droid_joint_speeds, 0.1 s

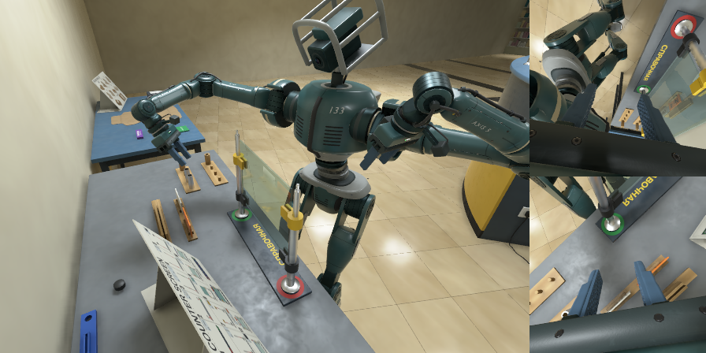R joints 114 64 -119 81 131 -98 68, 420 -358 271, -33 42 -85, 79 61 -1, 44. L joints 127 82 -90 130 141 -100 -50, 237 243 404, -16 -40 -90, 94 -35 -1, 56. Torso joints 426. Base. Camera 862 435 721, -63 -57 -52, -67 74 0

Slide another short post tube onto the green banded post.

[0.03, 0.02, -0.57, -0.32, -0.14, 0.01, -1.04, 0.60, -0.01, 0.01, -0.01, 0.01, -0.02, 0.01, -0.02, 0.49, 0.006, 0.000, 0.000, 0.00]
